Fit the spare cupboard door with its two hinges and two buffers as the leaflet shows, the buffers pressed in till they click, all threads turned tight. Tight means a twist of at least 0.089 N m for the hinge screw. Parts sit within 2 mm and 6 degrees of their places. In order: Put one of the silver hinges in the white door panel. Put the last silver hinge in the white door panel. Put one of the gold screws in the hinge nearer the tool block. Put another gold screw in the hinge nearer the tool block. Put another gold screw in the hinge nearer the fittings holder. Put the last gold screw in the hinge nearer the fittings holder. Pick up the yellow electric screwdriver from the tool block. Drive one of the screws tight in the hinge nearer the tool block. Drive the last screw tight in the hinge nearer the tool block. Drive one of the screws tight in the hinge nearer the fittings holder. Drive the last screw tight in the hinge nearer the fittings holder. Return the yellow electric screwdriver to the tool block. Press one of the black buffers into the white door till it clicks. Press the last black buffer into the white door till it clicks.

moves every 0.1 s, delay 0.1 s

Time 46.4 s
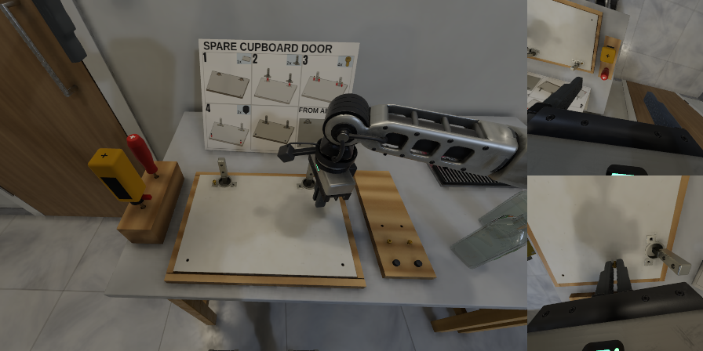C550 R527605320500600499488501599008e592550295 L430529322500600500400500501110e387500271 E500550

R452500510
R451500510
R451500510
R452500512
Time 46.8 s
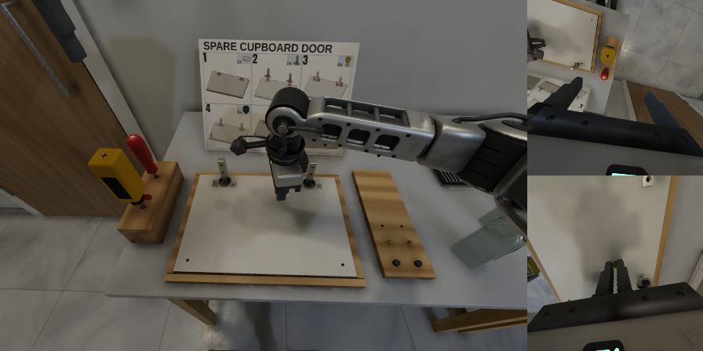C550 R505604325500600499488501599008e571551302 L430529322500600500400500501110e387500271 E500550

R455499516
R460499524
R468500529
R479505523
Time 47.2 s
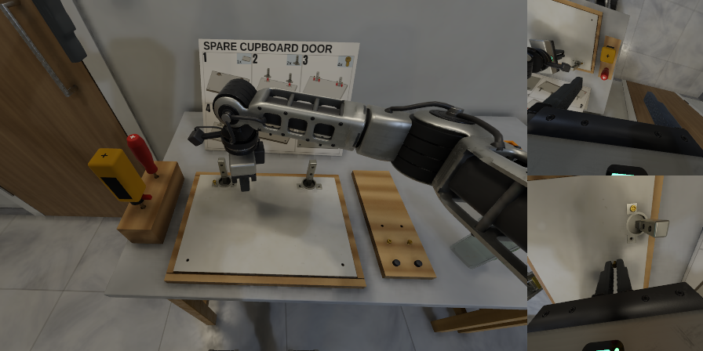C550 R487604333500600499488501599008e551548304 L430529322500600500400500501110e387500271 E500550

R490510514
R497510506
R499506502
R500503500
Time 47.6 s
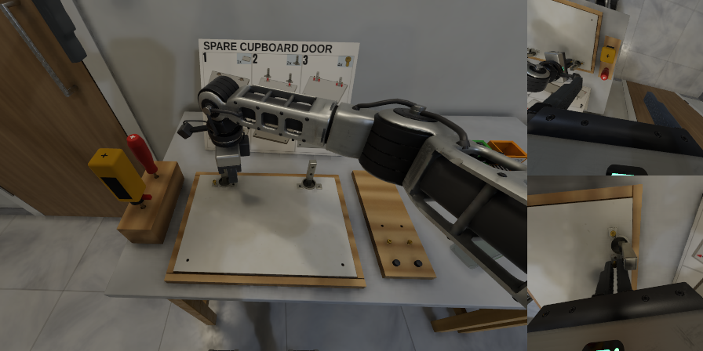C550 R483608338500600500488500599008e546549304 L430529322500600500400500501110e387500271 E500550

hold
hold
hold
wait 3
R500503501
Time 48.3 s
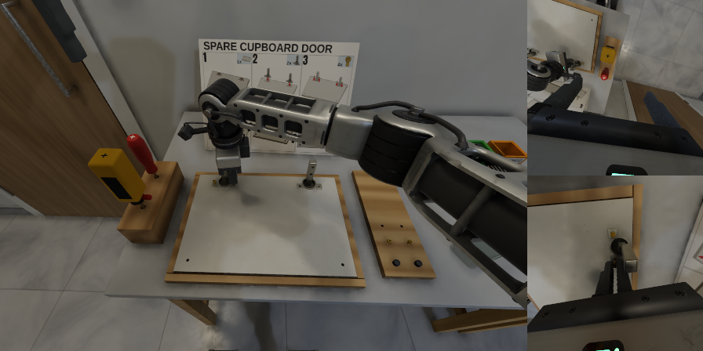C550 R483608338500600500488500599008e546549304 L430529322500600500400500501110e387500271 E500550

R500506501
R500506500
R500505500
R500505500
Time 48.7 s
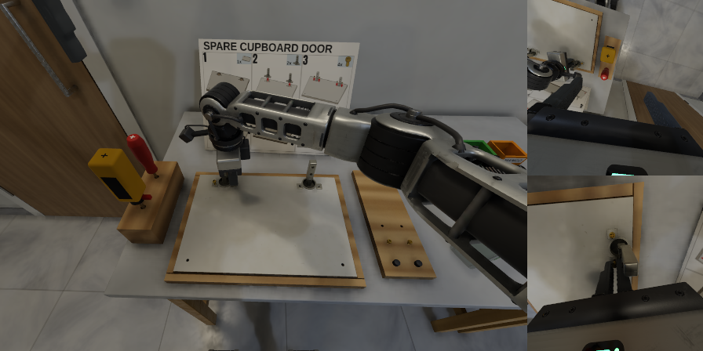C550 R483610339500600500488500599008e545550303 L430529322500600500400500501110e387500271 E500550

R500504500
R500502500
hold
hold
R500502500500500500510
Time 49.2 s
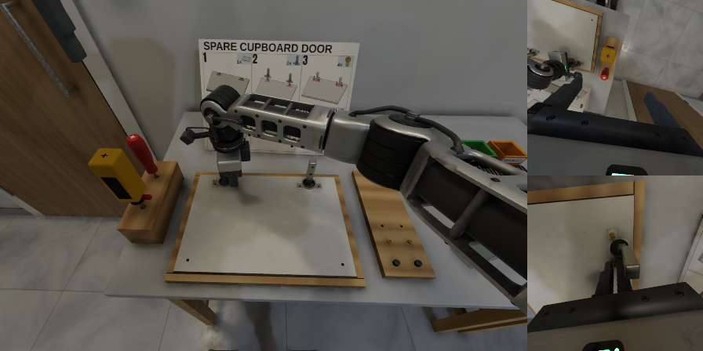C550 R483611339500600500488500599008e545550303 L430529322500600500400500501110e387500271 E500550

R500502500500500500508
R500501500
hold
R500496500
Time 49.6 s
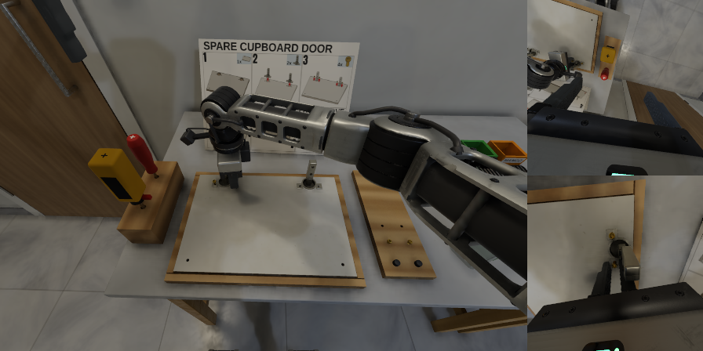C550 R483612339500600500488500599016e545551303 L430529322500600500400500501110e387500271 E500550

R500491500
R502486497
R506483493
R514486484
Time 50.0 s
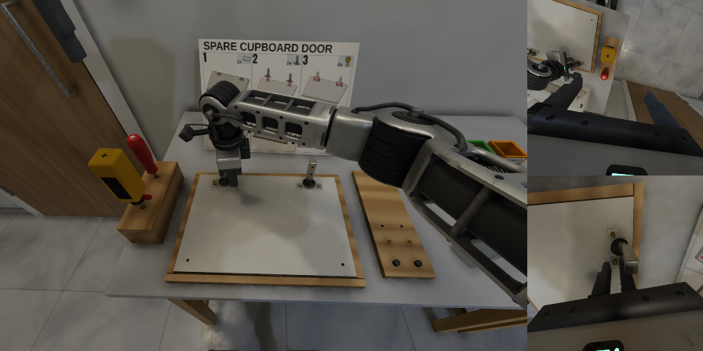C550 R483607338500600500488500599016e548548304 L430529322500600500400500501110e387500271 E500550

R525494472
R536500468
R544501473
R548501479
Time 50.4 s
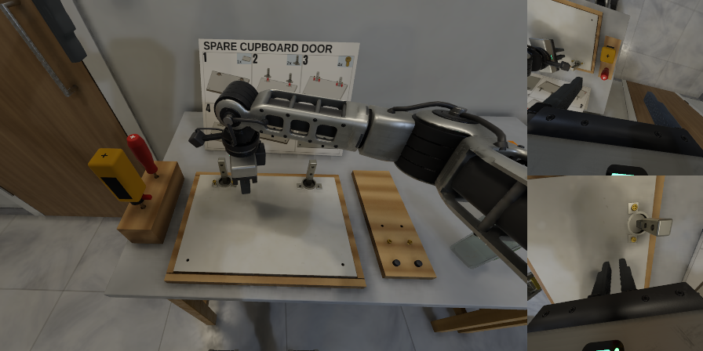C550 R495605326500600500488500599016e567550303 L430529322500600500400500501110e387500271 E500550

R549501482
R550501483500500499503
R550501483
R550502483
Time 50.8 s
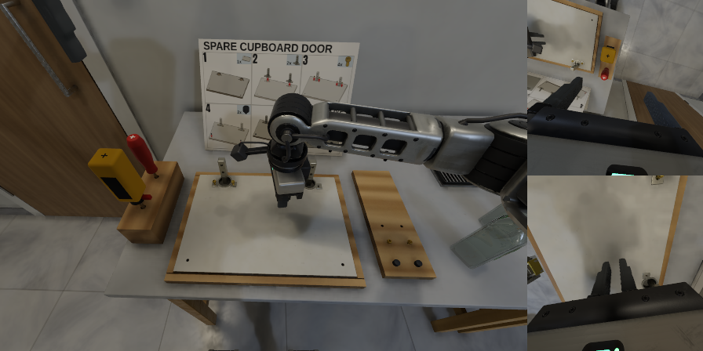C550 R517605318500600501488499599019e589550296 L430529322500600500400500501110e387500271 E500550

R550502484499500500500
R550501484
R549501483
R549501483
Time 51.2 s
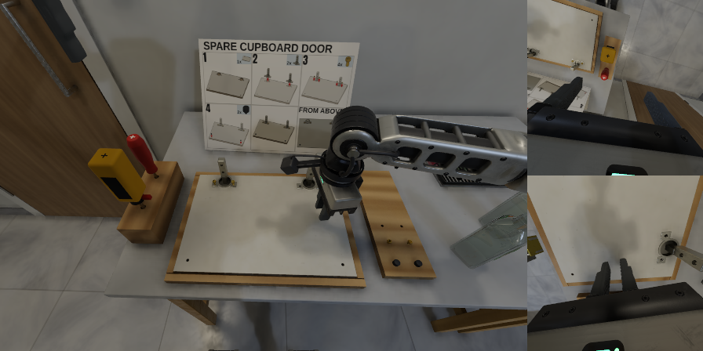C550 R539605311500600501488499599019e608547283 L430529322500600500400500501110e387500271 E500550

R549501484
R549500484
R548500484
R538505487
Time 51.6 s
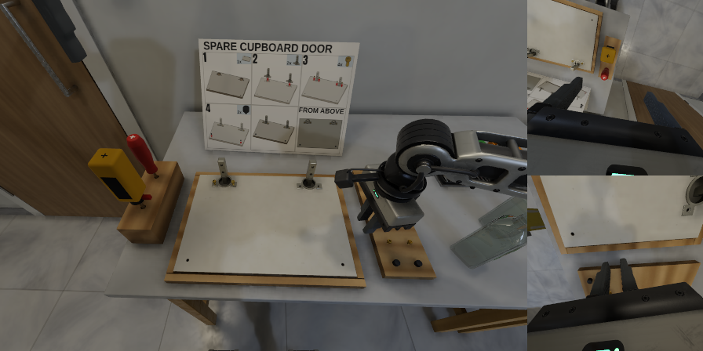C550 R560605303500600501488499599019e623541263 L430529322500600500400500501110e387500271 E500550

R523511492
R511511497
R504506499500501499500
hold
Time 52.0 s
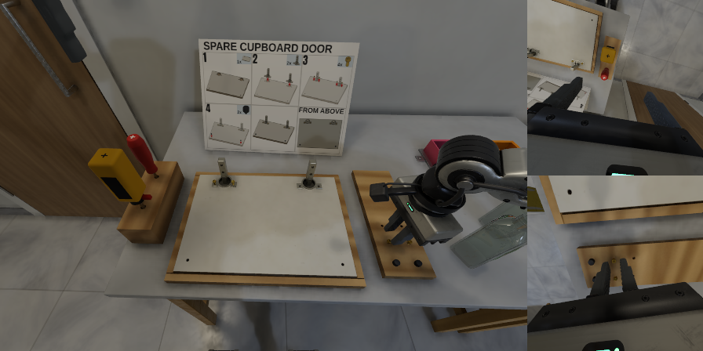C550 R569609300500600500488500599019e626540257 L430529322500600500400500501110e387500271 E500550

R499500500
hold
hold
hold
R501506499500500501500
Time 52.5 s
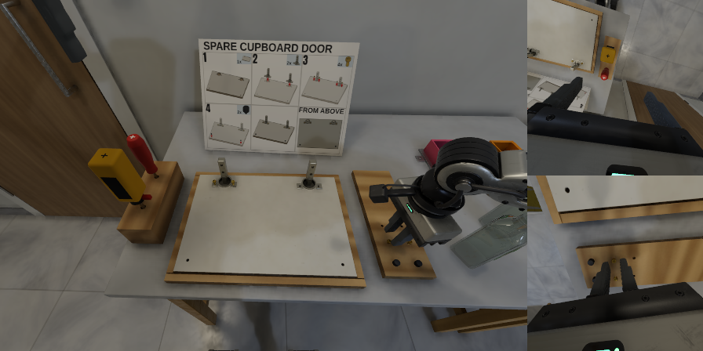C550 R569609300500600500489500599019e626540258 L430529322500600500400500501110e387500271 E500550

R502512499
R502513499
R500510500
R500506500
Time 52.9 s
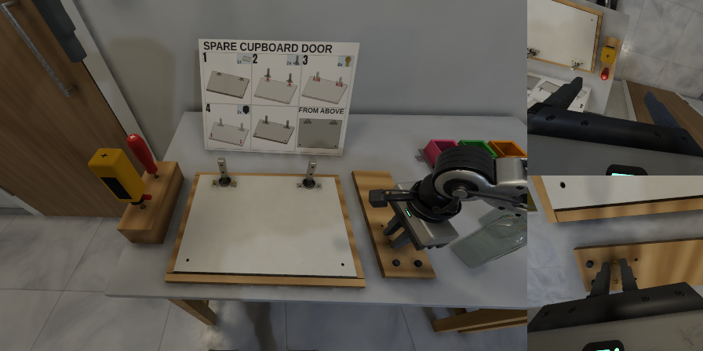C550 R570614300499600500489500599019e626542257 L430529322500600500400500501110e387500271 E500550

hold
hold
R500500500499500500481
hold
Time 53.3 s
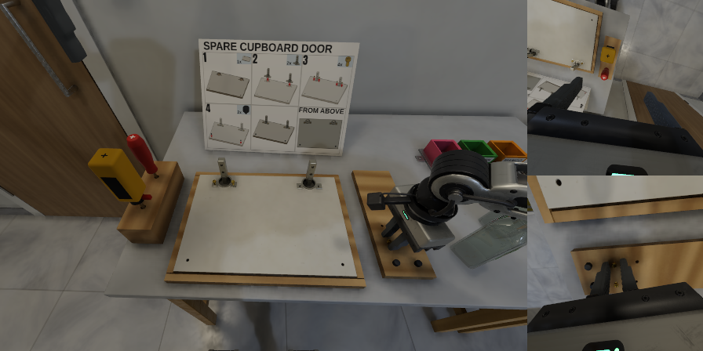C550 R570615300500600500489500599014e625542257 L430529322500600500400500501110e387500271 E500550

hold
hold
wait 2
R500496500
R500491500
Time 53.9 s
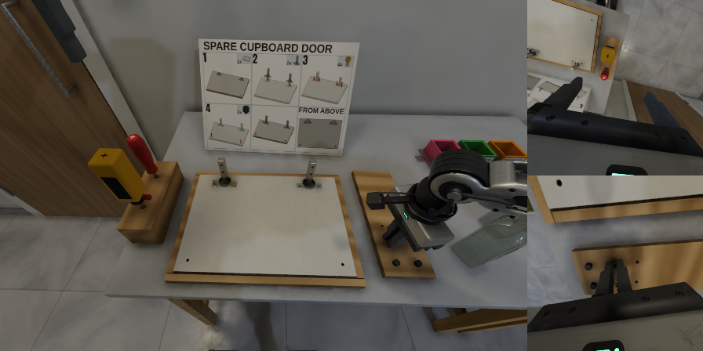C550 R570615300500600499489501599008e625542257 L430529322500600500400500501110e387500271 E500550

R500486500
R499482500
R493481505
R483484510
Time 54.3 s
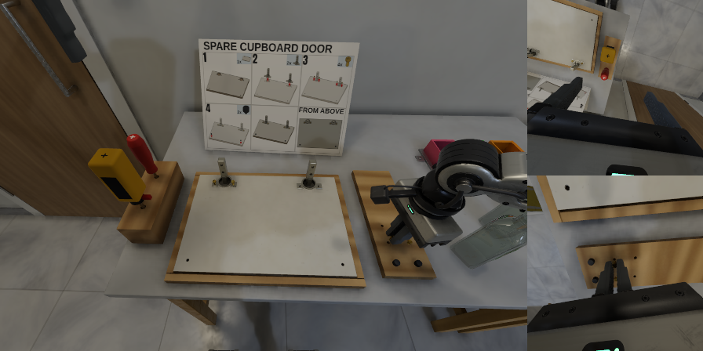C550 R569608300500600500489500599008e626540258 L430529322500600500400500501110e387500271 E500550

R471491518
R462497524e477509542
R458500526e471510544
R457500526
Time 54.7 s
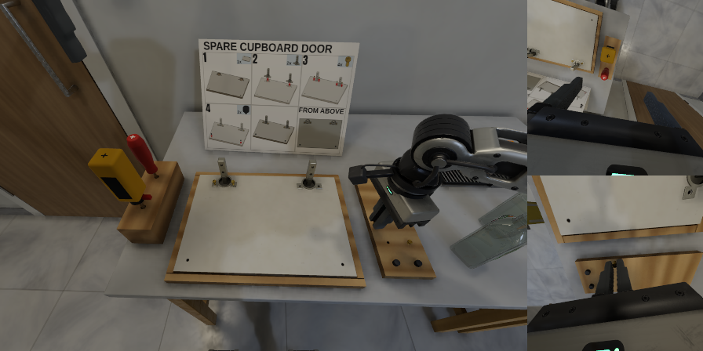C550 R556605309500600499489501599008e616544275 L430529322500600500400500501110e387500271 E500550

R457500526
R457499526
R458499527
R460499528
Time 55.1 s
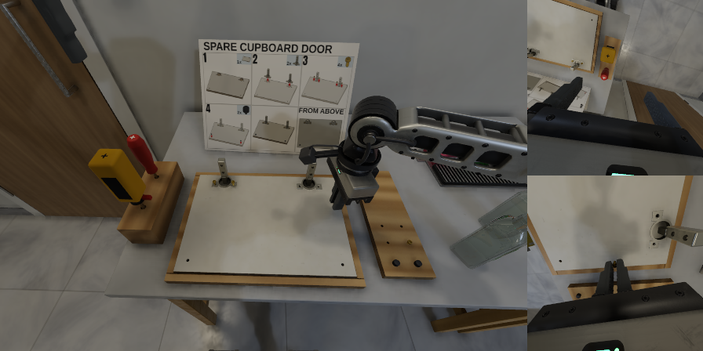C550 R537604320500600499489501599008e600548290 L430529322500600500400500501110e387500271 E500550

R470499534
R482500538
R492505529
R498510516
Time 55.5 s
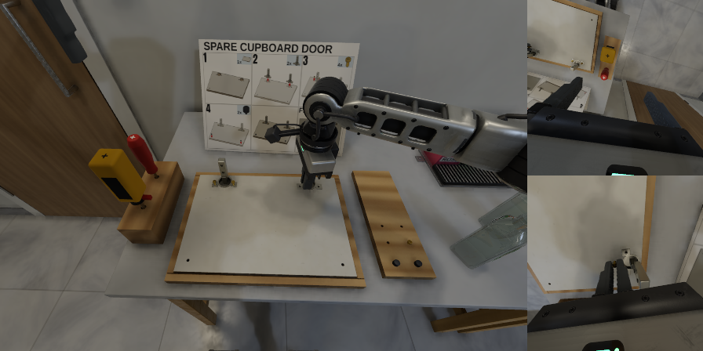C550 R526604335500600499489501599008e587548298 L430529322500600500400500501110e387500271 E500550

R501510507
R501506502
R500503500
hold
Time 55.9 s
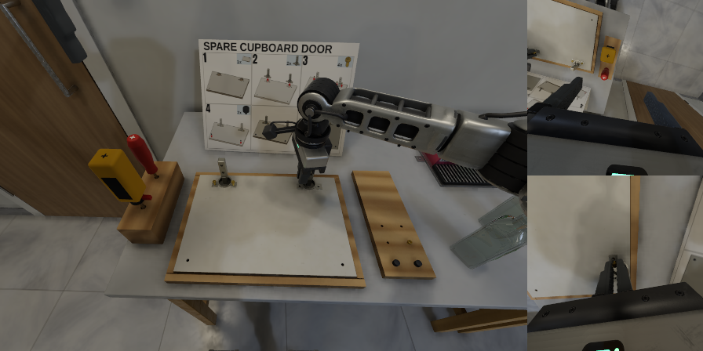C550 R526608338500600499489500599008e586549298 L430529322500600500400500501110e387500271 E500550

hold
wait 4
R500503499
R500506498
R500507498
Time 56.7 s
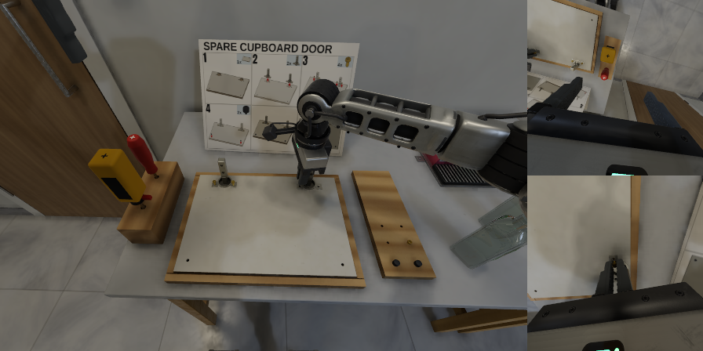C550 R526609337500600499489500599008e586550298 L430529322500600500400500501110e387500271 E500550

R500505500
R500504500
R500504500
R500503500
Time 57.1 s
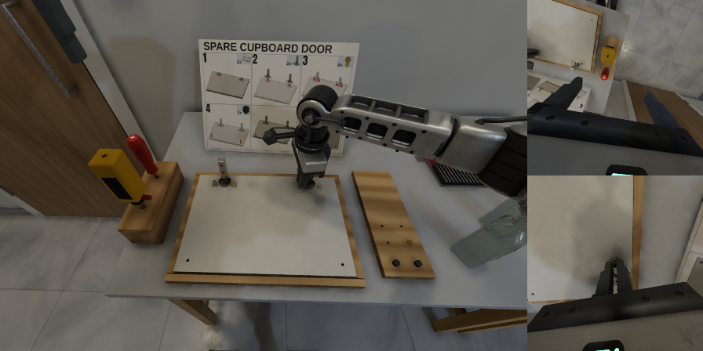C550 R526611337500600499489501599008e586551298 L430529322500600500400500501110e387500271 E500550

hold
hold
R500501500500500500510 L502510495503500500493
R500501500500500500508 L504522490507501500479
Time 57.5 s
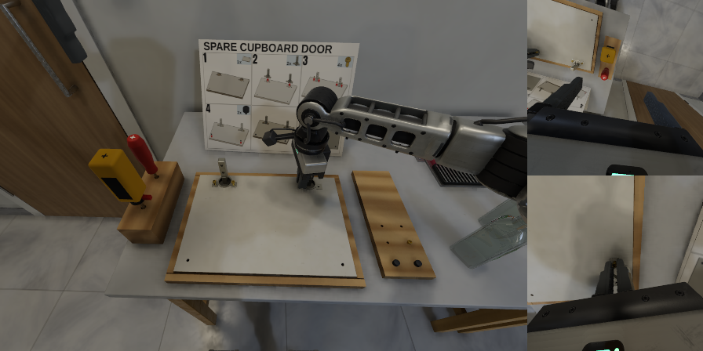C550 R526611337500600499489500599016e586551298 L430530321500600502400500501105e386501270 E500550

L506534485512502499500
L509541481515502499487
L509544479515502500500
R500499500 L509542480514502500494
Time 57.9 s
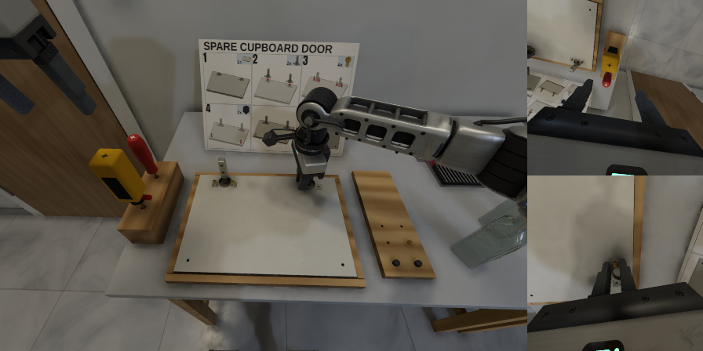C550 R526611337500600500489500599016e586551298 L433547314501598522400500503076e377512260 E500550

R500494501 L508532484511502499500
R500489499 L506521488508501499500
R501485494 L503511494
R502484487
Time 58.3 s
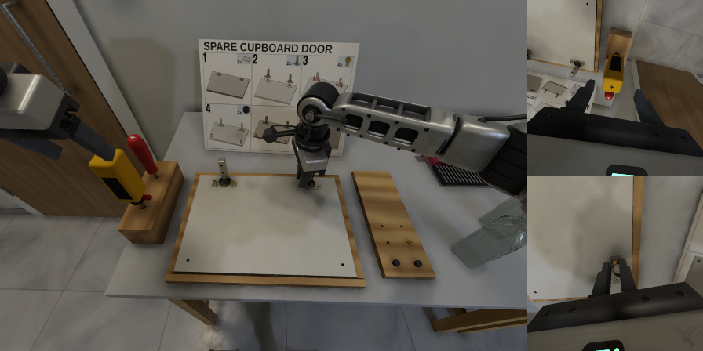C550 R526607336500600500489500599016e587549298 L436557309502594534400500505070e374518253 E500550

R508490475
R517497464
R530501466
R540501474500500500503
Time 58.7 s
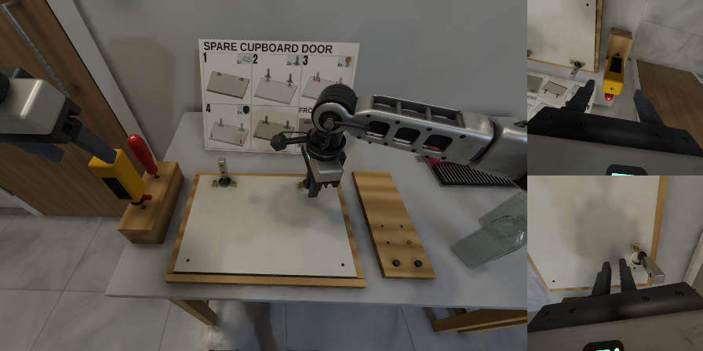C550 R533605323500600500489500599016e598548291 L436558309502594534400500505070e374518253 E500550

R545502477
R546501478
R545501478
R545501478
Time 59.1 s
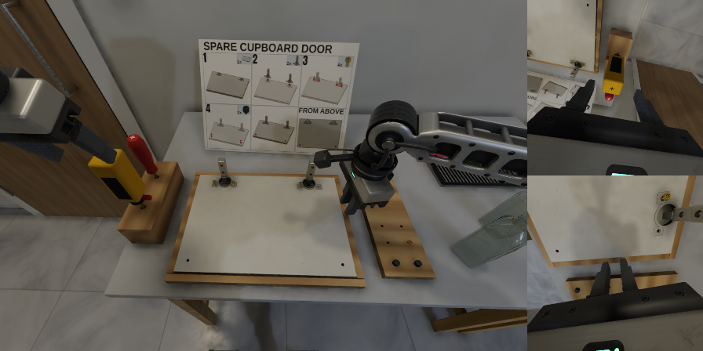C550 R553605313499600500489500599019e615545276 L436558309502594534400500505070e374518253 E500550

R545501479
R545501479500499499500
R544501479
R540502481
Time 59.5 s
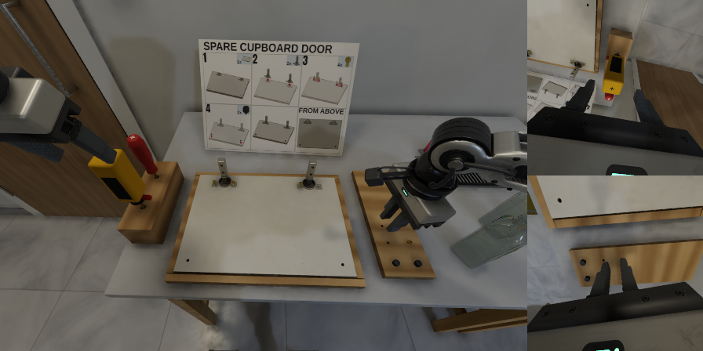C550 R572606304500600501488499599019e626539257 L436557309502594534400500505070e374518253 E500550

R527508487
R514512493
R505509498
R501503500
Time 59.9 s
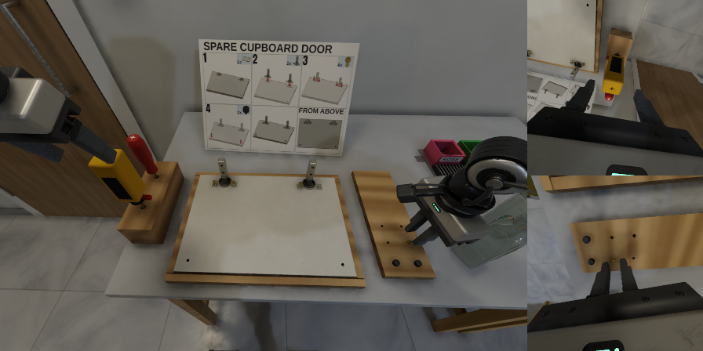C550 R580609300500600500488500599019e629537249 L436557309502594534400500505070e374518253 E500550

hold
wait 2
R501506499500501500500 L502509504501498501500e500498503
R502512498 L503519509501496501500e503497509
R502514499 L503526511500497500500e503499509
